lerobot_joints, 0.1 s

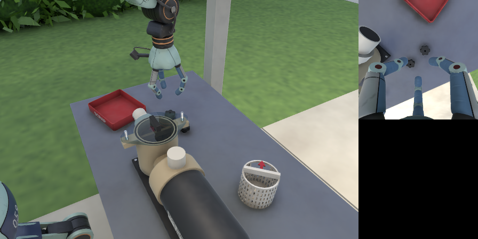R joints -17 33 87 -6 50 -3, 517 156 799, 1 -2 -100, 92 39 1, 51, tips 0 -33 147, 29 17 146, -29 17 147. Torso joints 152. Base. Camera 242 -492 1248, 34 70 -63, 89 -45 -2
{"j1.pos": -16.8, "j2.pos": 32.5, "j3.pos": 86.6, "j4.pos": -5.7, "j5.pos": 49.6, "j6.pos": -2.8, "grip.pos": 36, "thumb_x.pos": 0.0, "thumb_y.pos": -33.5, "thumb_z.pos": 146.6, "index_x.pos": 28.9, "index_y.pos": 16.9, "index_z.pos": 146.1, "middle_x.pos": -29.5, "middle_y.pos": 17.0, "middle_z.pos": 146.9, "t1.pos": 151.6, "forward.pos": 0.0, "left.pos": 0.0, "turn_left.pos": 0.0}

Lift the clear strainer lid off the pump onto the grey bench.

{"j1.pos": -14.2, "j2.pos": 26.1, "j3.pos": 91.7, "j4.pos": -4.7, "j5.pos": 51.2, "j6.pos": -1.1, "grip.pos": 36, "thumb_x.pos": 0.0, "thumb_y.pos": -34.3, "thumb_z.pos": 146.1, "index_x.pos": 29.3, "index_y.pos": 17.0, "index_z.pos": 145.7, "middle_x.pos": -29.3, "middle_y.pos": 17.1, "middle_z.pos": 147.0, "t1.pos": 151.6, "forward.pos": 0.0, "left.pos": -0.1, "turn_left.pos": 0.0}
